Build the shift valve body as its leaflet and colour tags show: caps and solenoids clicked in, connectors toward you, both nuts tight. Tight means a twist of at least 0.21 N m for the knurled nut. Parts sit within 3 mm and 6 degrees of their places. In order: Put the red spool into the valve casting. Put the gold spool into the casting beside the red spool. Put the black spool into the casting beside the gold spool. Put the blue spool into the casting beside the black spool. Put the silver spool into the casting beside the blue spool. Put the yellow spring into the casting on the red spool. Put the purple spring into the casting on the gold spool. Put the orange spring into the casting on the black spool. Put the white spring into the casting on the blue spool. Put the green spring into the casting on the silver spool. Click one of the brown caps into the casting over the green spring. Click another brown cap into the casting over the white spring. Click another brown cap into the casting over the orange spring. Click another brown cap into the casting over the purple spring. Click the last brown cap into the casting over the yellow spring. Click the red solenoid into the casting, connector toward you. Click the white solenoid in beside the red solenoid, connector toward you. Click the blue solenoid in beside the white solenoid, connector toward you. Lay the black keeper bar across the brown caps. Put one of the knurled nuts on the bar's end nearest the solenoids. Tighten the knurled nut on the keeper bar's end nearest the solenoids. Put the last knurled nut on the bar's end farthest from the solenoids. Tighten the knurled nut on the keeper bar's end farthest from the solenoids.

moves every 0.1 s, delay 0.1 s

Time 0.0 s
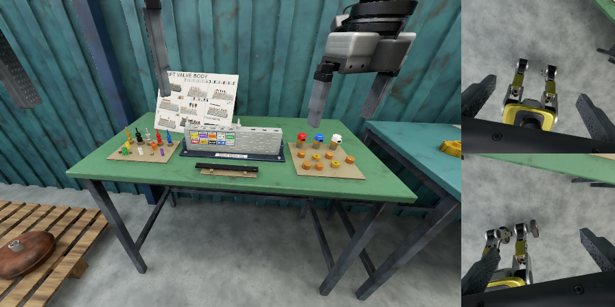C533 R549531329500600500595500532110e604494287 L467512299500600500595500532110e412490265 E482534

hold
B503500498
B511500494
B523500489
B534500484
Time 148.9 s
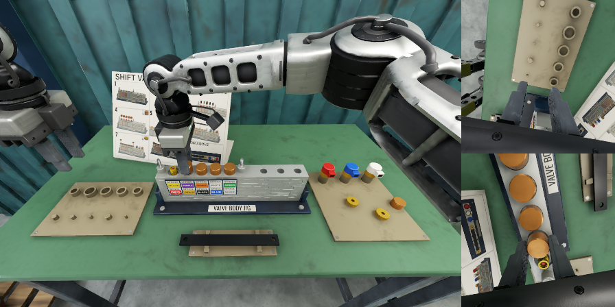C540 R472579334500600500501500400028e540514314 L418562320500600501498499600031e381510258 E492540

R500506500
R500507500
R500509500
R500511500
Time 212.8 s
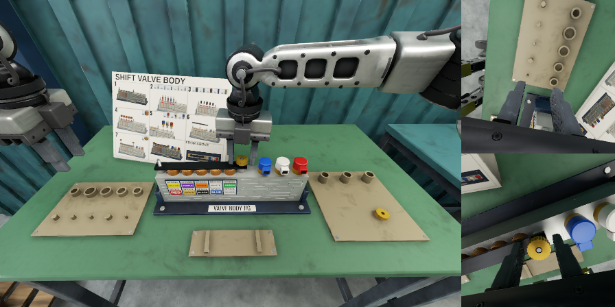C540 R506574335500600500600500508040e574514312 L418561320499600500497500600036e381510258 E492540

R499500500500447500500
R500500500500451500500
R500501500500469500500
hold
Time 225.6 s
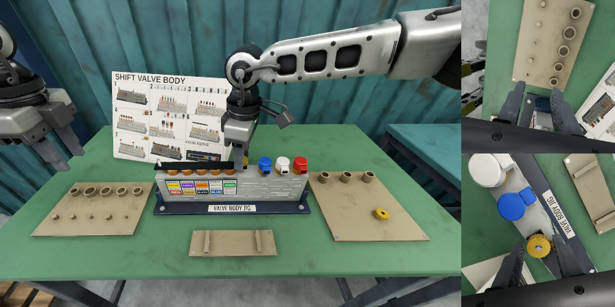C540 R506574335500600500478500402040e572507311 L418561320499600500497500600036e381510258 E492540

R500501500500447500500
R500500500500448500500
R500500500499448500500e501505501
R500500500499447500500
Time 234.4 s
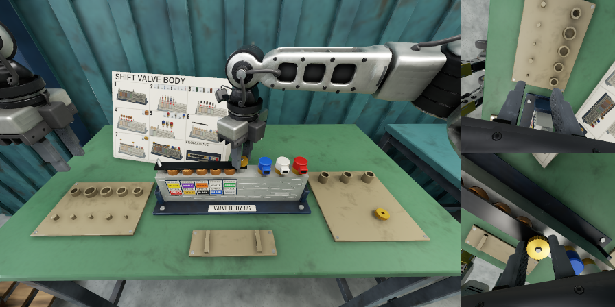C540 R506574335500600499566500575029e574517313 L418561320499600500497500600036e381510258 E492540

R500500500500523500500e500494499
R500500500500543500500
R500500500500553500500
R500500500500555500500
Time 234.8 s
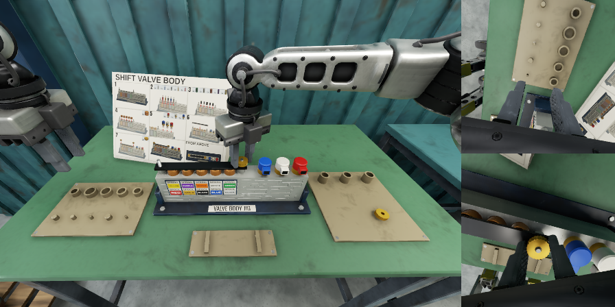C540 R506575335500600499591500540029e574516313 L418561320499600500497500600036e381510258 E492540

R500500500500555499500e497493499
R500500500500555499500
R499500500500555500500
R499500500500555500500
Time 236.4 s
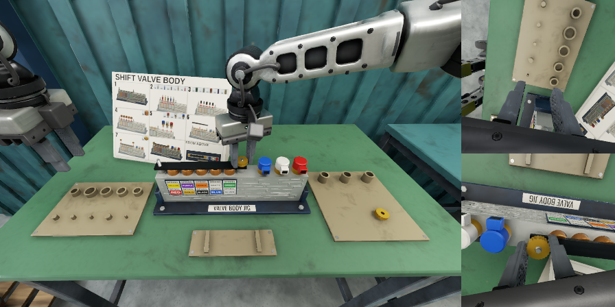C540 R506574334500600499404500472029e571503310 L418561320499600500497500600036e381510259 E492540

R499500503501555499500
R499500503501555499500
R500500503501555499500e492487495
R500500502500555499500
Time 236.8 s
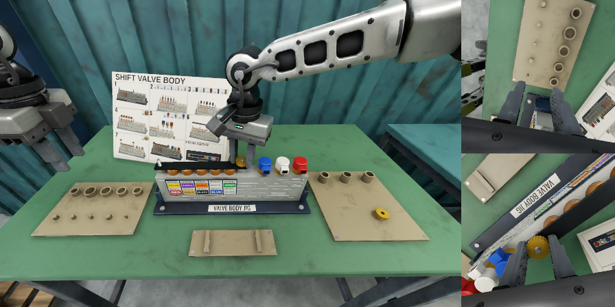C540 R506574335500600499420500560029e569497308 L418561320499600500497500600036e381510259 E492540

R500499502500555499500
R500499502500552499500
R500499502500533499500
R500499501501513500500
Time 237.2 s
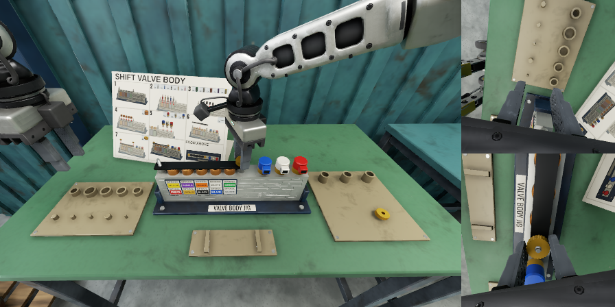C540 R506574335501600499474501597029e566493306 L418561320499600500497500600036e381510259 E492540

hold
hold
R500500501500508500500
R500500501500514500500
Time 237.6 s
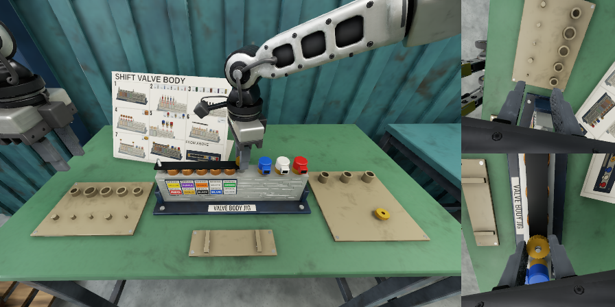C540 R506574335500600500478500598029e566493306 L418561320499600500497500600036e381510258 E492540

R499500501500511500500
hold
hold
R500500501500501500515
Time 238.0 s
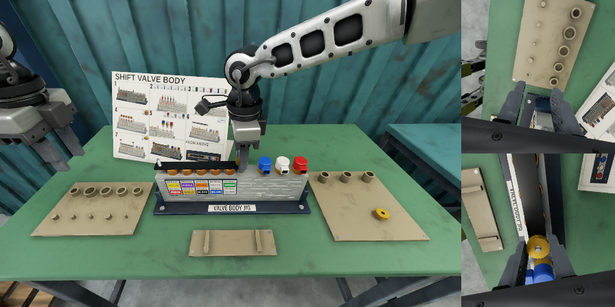C540 R506574335500600499490501599028e566492305 L418561320499600500497500600036e381510259 E492540

R500500501500501500513
hold
R500500500
R500499500
R500493500
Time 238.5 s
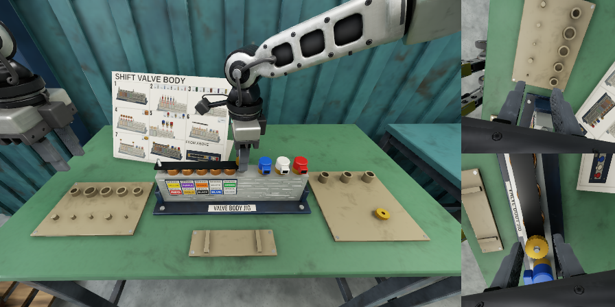C540 R506574335500600500491500600041e566492305 L418561320499600500497500600036e381510258 E492540

R500486499500499500500
R505482498500493500500
R511484498500485500506
R519491497500479500500
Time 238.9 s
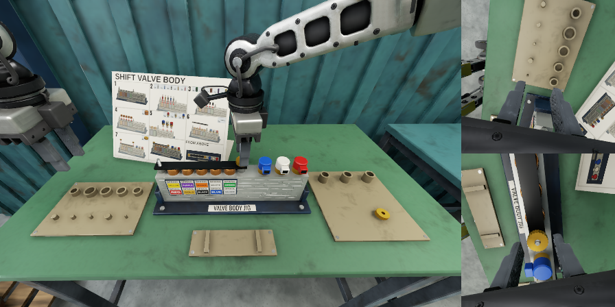C540 R507569335500600500487501599041e567490304 L418561320499600500497500600036e381510258 E492540

R525498496500475500500
R534502493500468500500
R543504492500460500500e542509488
R548504491500456500500e546512484
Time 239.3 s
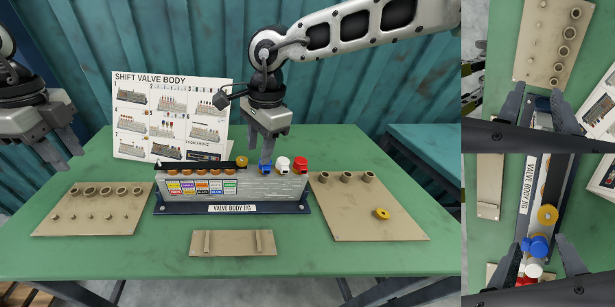C540 R518567333500600500450500587047e579492301 L418561320500600500497500600036e381510258 E492540

R549504490499454500500e546516481
R549504491499454500500e545519477
R547504491500455500500e541522476
R541504492500460500500e536526478
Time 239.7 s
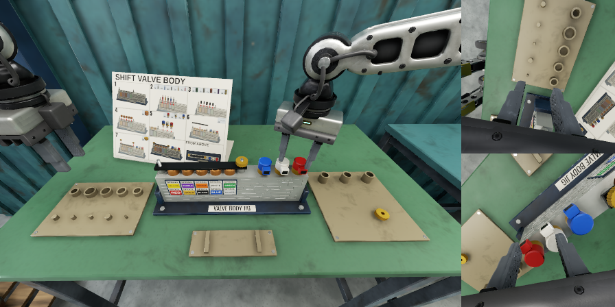C540 R539569329500600500407500537047e599499293 L418561320499600500497500600036e381510258 E492540

R535505493500465499500e529526481
R534511494500466499500e525523480
R534517494500463500500
R537522493500459500500
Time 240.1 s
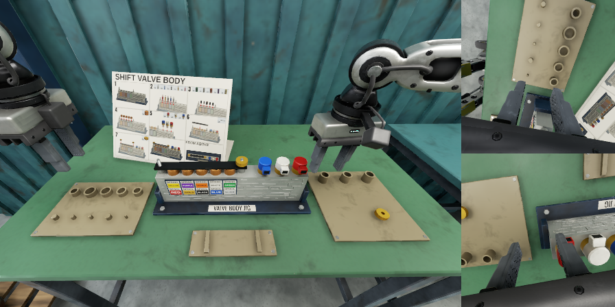C540 R555572326500600500402500482047e613510284 L418561320500600500497500600036e381510258 E492540

R541524492500455500500
R543525492500453500500
R542526492500453499500
R542526492500453499500
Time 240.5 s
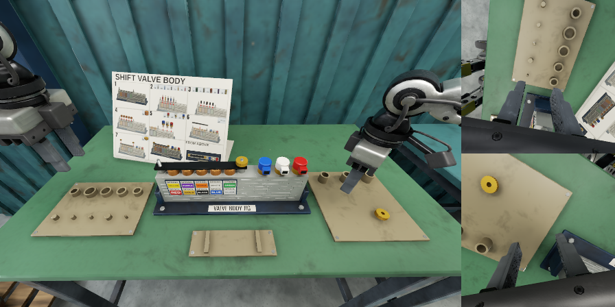C540 R575584323499600500439500420047e624525268 L418561320499600500497500600036e381510258 E492540

R542525492500455500500
R539523492500464500500
R534521493500474500500
R526516495500486499500
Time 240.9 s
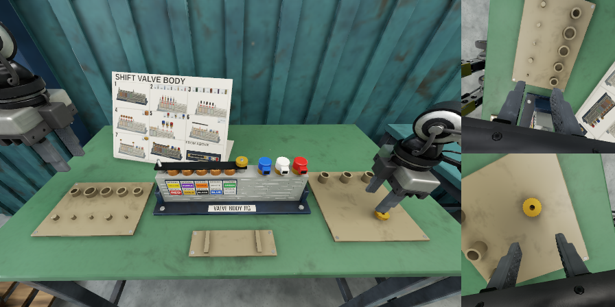C540 R590593320500600500489500401047e627531258 L418561320499600500497500600036e381510258 E492540

R518510497
R509504499
R502501500500500500500
hold
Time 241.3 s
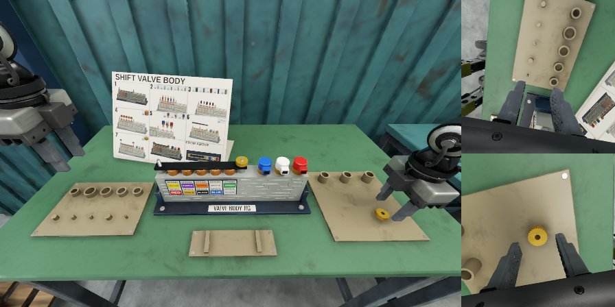C540 R599598318500600500502500400047e628534253 L418561320499600500497500600036e381510258 E492540

hold
R500505500
R500511500
R500513500
R500513501
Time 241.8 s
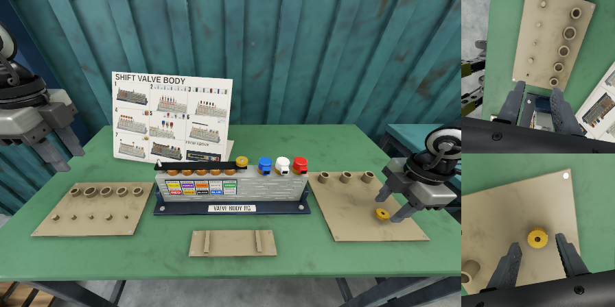C540 R599600318500600500502500400047e628534254 L418561320499600500497500600036e381510258 E492540

R500512500
R500510500
hold
hold
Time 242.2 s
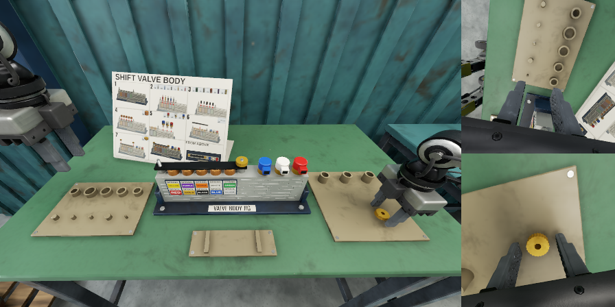C540 R598605318500600500502500400047e628534255 L418561320499600500497500600036e381510258 E492540

hold
R500500500500500500460
R500500500500500500460
R500500500500500500464
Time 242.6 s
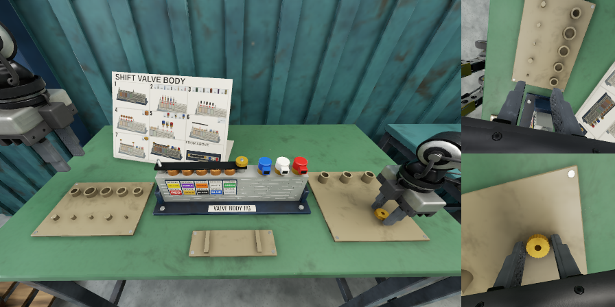C540 R599606318500600500502500400029e628534255 L418561320499600500497500600036e381510258 E492540

hold
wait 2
R499492500500498500500
R496483501500496500500
R490479502500492500500
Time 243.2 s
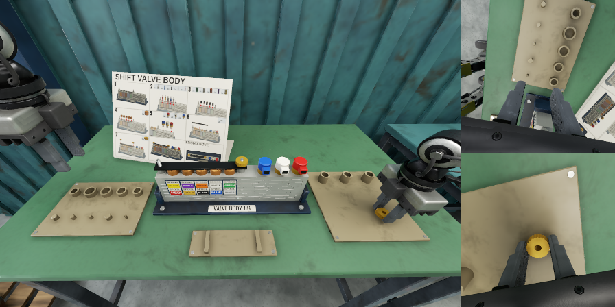C540 R598603318500600500504500400029e628534255 L418561320499600500497500600036e381510258 E492540

R482479502500488500500
R473478503500483500500
R465477504500480500500
R459475505500477500500
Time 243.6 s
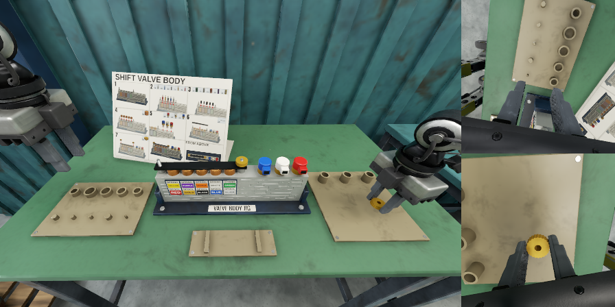C540 R589594319500600500524500403029e628532258 L418561320499600500497500600036e381510258 E492540

R455473505500475500500
R453472505500474501500
R454472505500474501500
R455472506500475500500
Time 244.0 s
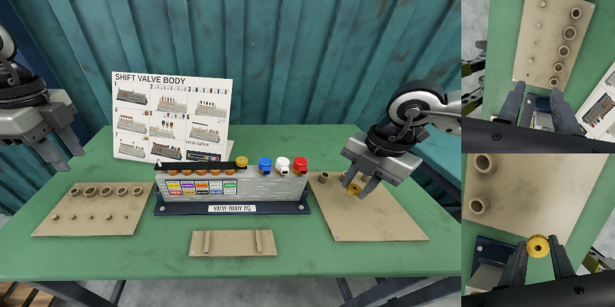C540 R567581322500600500562500422029e622523274 L418561320499600500497500600036e381510258 E492540

R455473506500476500500
R458478505499477501500
R461483504500479501500
R461489505500480500500
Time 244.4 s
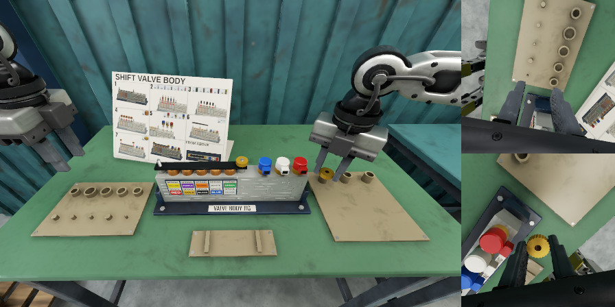C540 R551572323500600500583500444029e614516285 L418561320499600500497500600036e381510258 E492540

R457494505500479500500
R452496506500477500500
R448496506500476501500
R446496506500475501500e456490527
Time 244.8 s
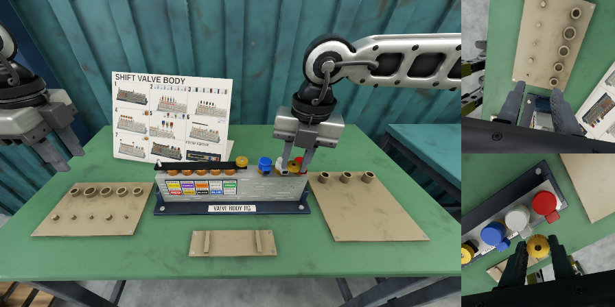C540 R528569326500600500598500479029e596510301 L418561320499600500497500600036e381510258 E492540

R446497506500474500500
R446497507501474500500
R446497507501475501500
R447498506500475501500
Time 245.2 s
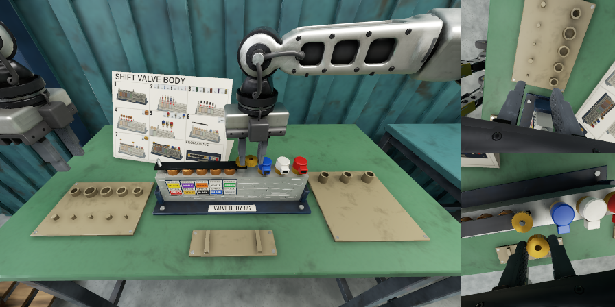C540 R508567328500600500599500513029e580508309 L418561320499600500497500600036e381510258 E492540

R447499506500474501500
R447500507501474500500e448502507
R446500507501474500500e447501502
R446499507501474501500e446505499
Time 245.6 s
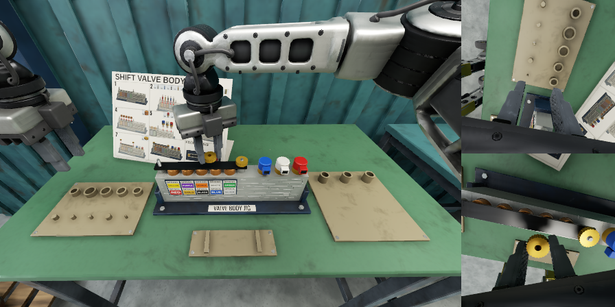C540 R484567330500600500587500550029e557510314 L418561320499600500497500600036e381510258 E492540

R447499507501476501500
R453500507501484500500
R459500506501493500500
R470499505
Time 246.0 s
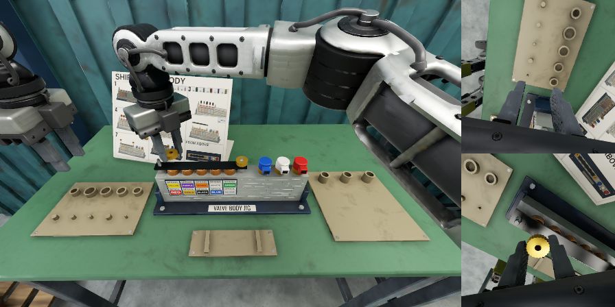C540 R460567333500600500568500573029e529513310 L418561320499600500497500600036e381510258 E492540

R481499504500500501500
R491500503
hold
R500500501501500500500
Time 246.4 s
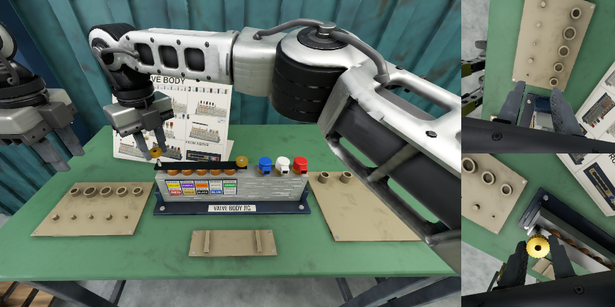C540 R455567334499600500568501573029e522515308 L418561320499600500497500600036e381510258 E492540

hold
hold
R501504501
R501508501500500499500
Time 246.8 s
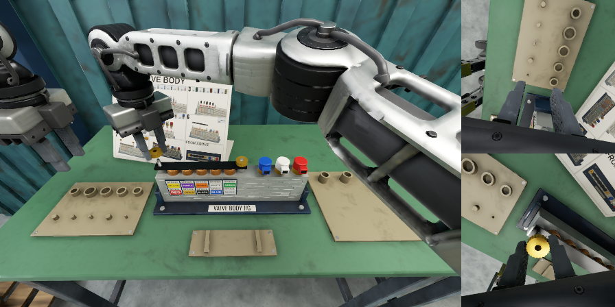C540 R455567334499600500568500574029e523515308 L418561320499600500497500600036e381510258 E492540

R500508500
R500506500
R500507500
R500509501
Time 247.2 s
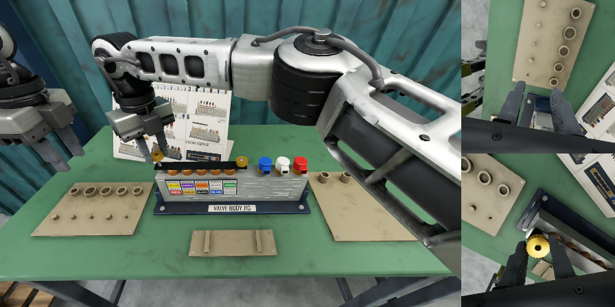C540 R455570334500600500568500574029e522516308 L418561320499600500497500600036e381510259 E492540

R500509501
R500508501
R500506501
hold
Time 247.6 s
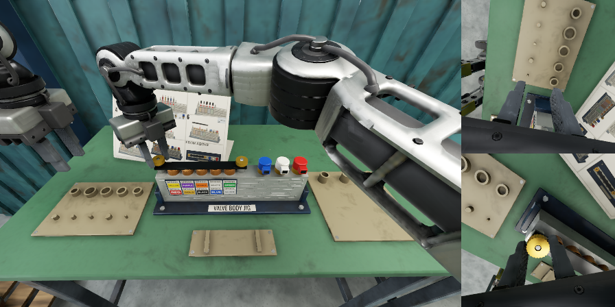C540 R455573334500600500568500574029e522518309 L418561320499600500497500600036e381510259 E492540

hold
R500504501500522500500
R500504501500544500500
R500504501500553500500
R500504501500553500500
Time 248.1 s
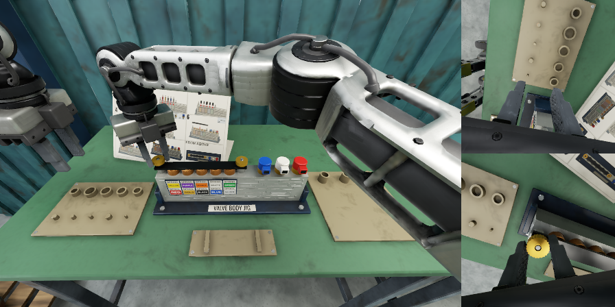C540 R455573334500600500587500549029e522517308 L418561320499600500497500600036e381510259 E492540

R500504501500553500500
R500504501500553500500
R500504501500553500500e499496499
R500504501500554500500e499494498
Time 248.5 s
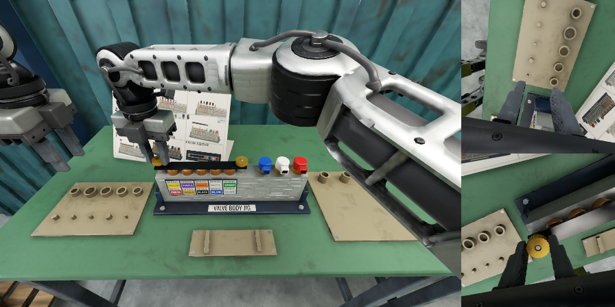C540 R455573334500600500593500464029e522516308 L418561320499600500497500600036e381510259 E492540

R500504501501554500500
R500504501501553500500
R500504501500553500500
R500504501500553500500
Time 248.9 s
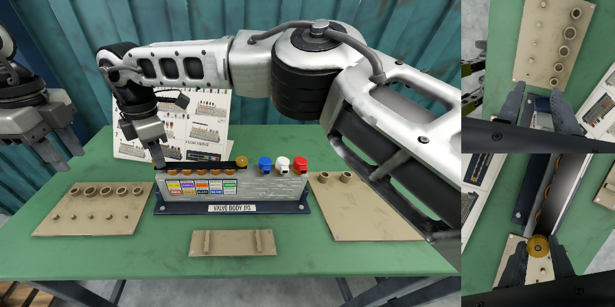C540 R455573334500600500549500413029e522514307 L418561320499600500497500600036e381510259 E492540

R500504501500553500500
R501503501500553500500
R501503501500554500500
R500503501500554499500
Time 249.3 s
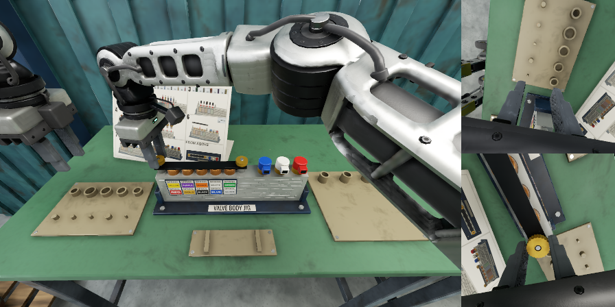C540 R455573334500600500464500407029e522512307 L418561320499600500497500600036e381510259 E492540

R500503501500553499500
R500503501500553500500
R501503501501553500500e498492497
R501503501501553500500
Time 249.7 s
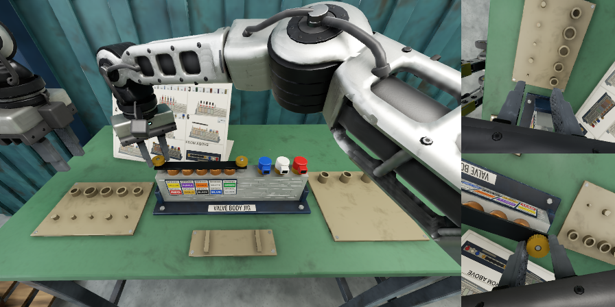C540 R455573334500600500409500459029e521509305 L418561320499600500497500600036e381510259 E492540

R500503501500554500500
R500503501500554500500
R500503501500553500500
R500503501500553500500e499499499
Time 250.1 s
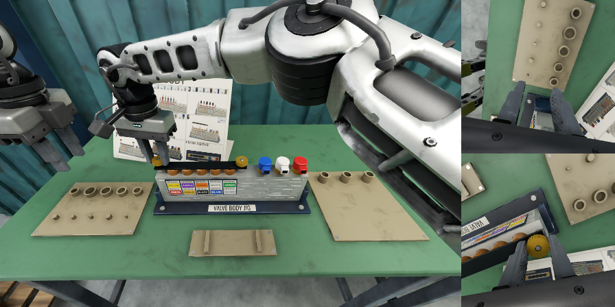C540 R455573334500600500404500527029e520507304 L418561320499600500497500600036e381510259 E492540

R500503501500553500500
R500503501500550500500e500502501
R500503501500532500500
R500503501500512500500
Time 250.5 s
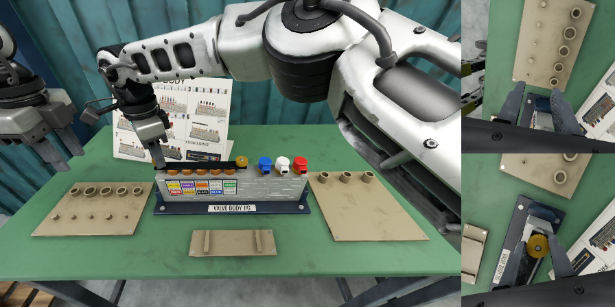C540 R455573334500600500449500586029e519507304 L418561320499600500497500600036e381510259 E492540

hold
hold
R500503501500500500514
R500503501500500500511
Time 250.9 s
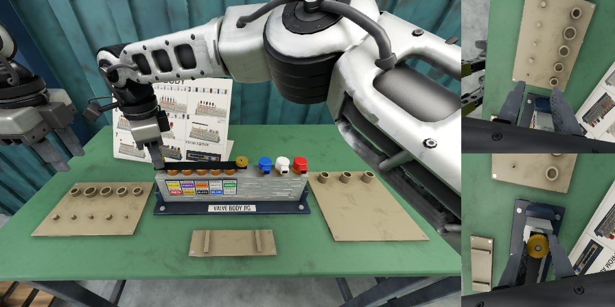C540 R455573334500600500458500591037e520507304 L418561320499600500497500600036e381510259 E492540

hold
hold
R500499499500488500500
R500500500500468500500
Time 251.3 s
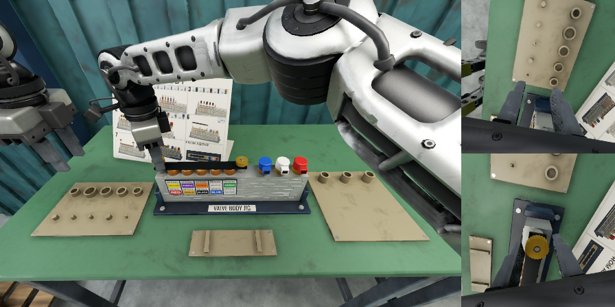C540 R455574334500600500452500588040e520507304 L418561320499600500497500600036e381510258 E492540

R500500500500453500500
R500500500500448500500
R500500500500447500500
R500500500500448500500
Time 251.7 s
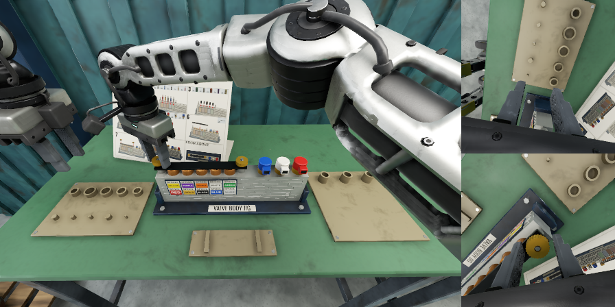C540 R455574334500600500409500542040e521509305 L418561320499600500497500600036e381510258 E492540

R500500500500448500500
R500501500500447500500
R500500500500447500500
R500500500500448500500
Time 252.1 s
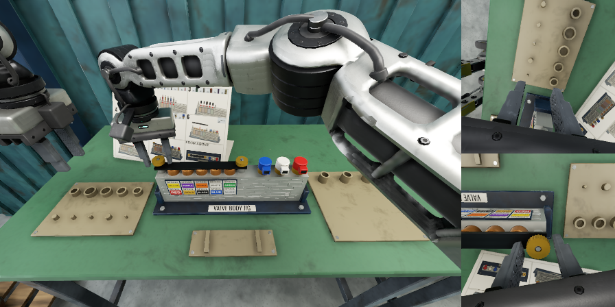C540 R455574334500600500406500465040e521512306 L418561320499600500497500600036e381510258 E492540

R500500500500448500500
R500500500500447500500
R500500500500447500500
R500501500500448500500
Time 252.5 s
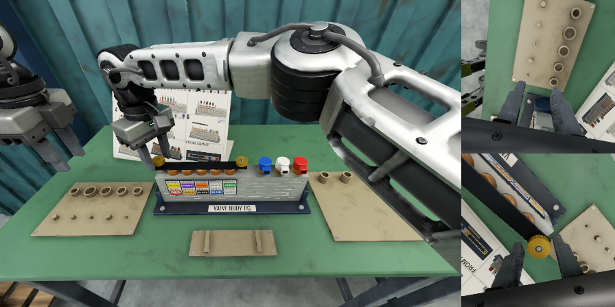C540 R455574334500600500467500405040e522515307 L418561320499600500497500600036e381510258 E492540

R500500500500448500500
R500500500500447500500
R500500500500447500500
R500500500500448500500
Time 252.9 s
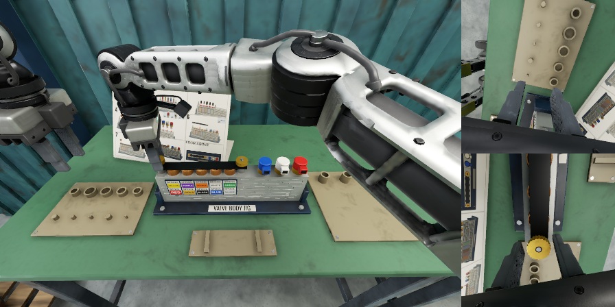C540 R455574334500600500535500406040e522516308 L418561320499600500497500600036e381510258 E492540

R500500500500448500500
R500500500500447500500
R500500500500447500500
R500500500500448500500
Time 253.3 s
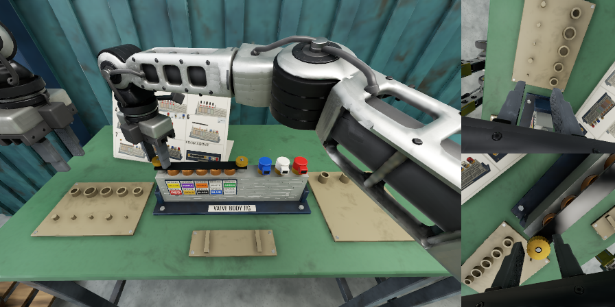C540 R455574334500600500591500458040e523518309 L418561320499600500497500600036e381510258 E492540

R500500500500448499500
R500500500500447499500
R500500500500447500500
R500500500500448500500
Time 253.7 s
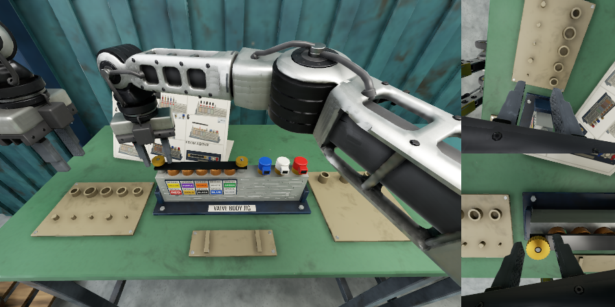C540 R455574334500600500594500535040e523519309 L418561320499600500497500600036e381510258 E492540

R500500500500459500500
R500500500500480500500
R500501500
hold
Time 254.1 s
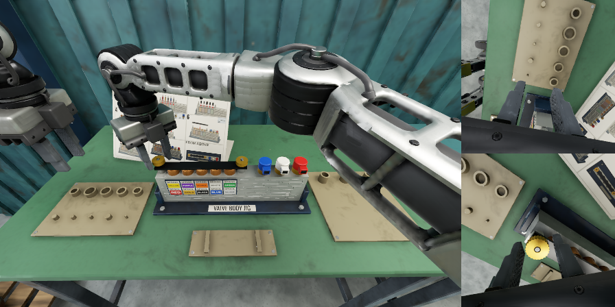C540 R455574334500600501568500573040e523520309 L418561320499600500497500600036e381510258 E492540

R500500500500500500460
hold
hold
hold
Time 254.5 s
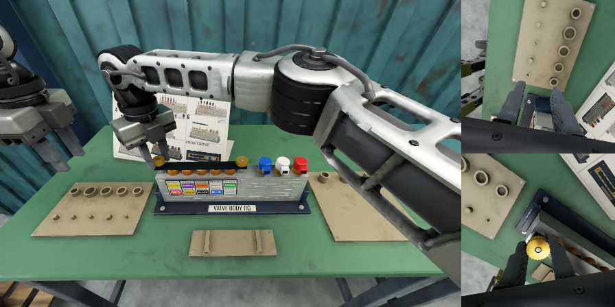C540 R455574334500600500568500574028e523520309 L418561320499600500497500600036e381510258 E492540

R501500501500512500500
R501500501500533500500
R501500501500548500500e498494499
R501500500500552500500
